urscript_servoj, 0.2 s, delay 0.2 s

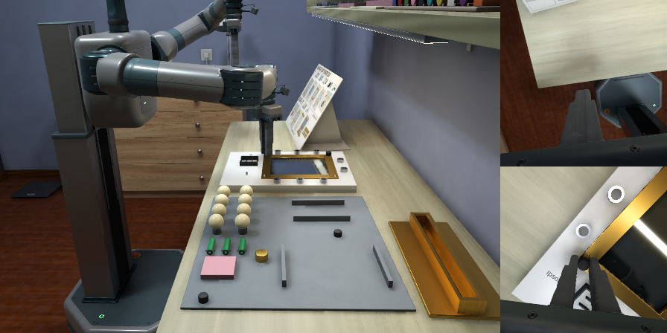R joints 87 24 -94 111 86 -86 -125, 530 -48 46, 0 0 -100, 53 -85 0, 18. L joints 120 66 -86 128 -61 106 -114, 403 340 301, 0 0 -100, 0 -100 0, 0. Torso joints 635. Base. Camera 557 -1406 512, -6 93 -36, 100 5 -3
servoj([1.5247, 0.4176, -1.6323, 1.9297, 1.4980, -1.5070, -2.1879]) # right
rq_move(219) # right
servoj([2.0961, 1.1604, -1.5085, 2.2359, -1.0600, 1.8495, -1.9823]) # left
rq_move(255) # left
set_torso([0.635])
set_base([0.000, 0.000, 0.0000])

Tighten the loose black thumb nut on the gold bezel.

servoj([1.5020, 0.4187, -1.6072, 1.9298, 1.4840, -1.5321, -1.1107]) # right
rq_move(232) # right
servoj([2.0938, 1.1617, -1.5096, 2.2391, -1.0624, 1.8470, -1.9815]) # left
set_torso([0.636])
set_base([0.000, 0.000, 0.0002])
